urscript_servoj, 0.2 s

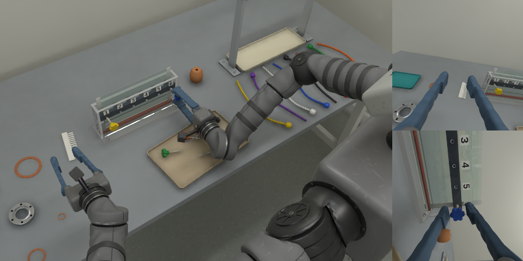R joints 71 9 -122 81 20 -112 -113, 683 -46 95, 99 -14 0, 1 9 100, 37. L joints 44 78 -70 114 -25 -34 -59, 628 394 204, 97 -15 -18, -15 -99 0, 42. Camera -41 622 1118, 44 -46 -77, -69 -72 5
servoj([1.2306, 0.1514, -2.1315, 1.4213, 0.3512, -1.9564, -1.9682]) # right
rq_move(179) # right
servoj([0.7662, 1.3638, -1.2235, 1.9817, -0.4343, -0.5887, -1.0368]) # left
rq_move(168) # left

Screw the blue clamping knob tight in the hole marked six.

servoj([1.2291, 0.1505, -2.1280, 1.4203, 0.3501, -1.9550, -1.9633]) # right
rq_move(216) # right
